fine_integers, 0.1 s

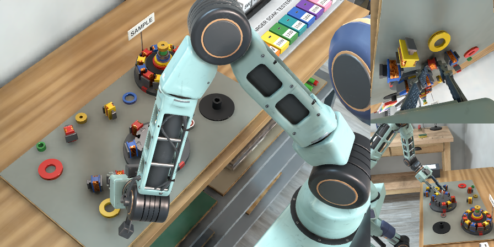R 451 167 41, 64 -33 -70, 62 76 20, 34. Base. Camera -117 623 1106, 41 -49 -77, -77 -64 0
45130,16676,4060,8725,21742,-1016,3444,0,0,0

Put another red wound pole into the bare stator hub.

45130,16675,4210,8727,21744,-1018,23,0,3,-2
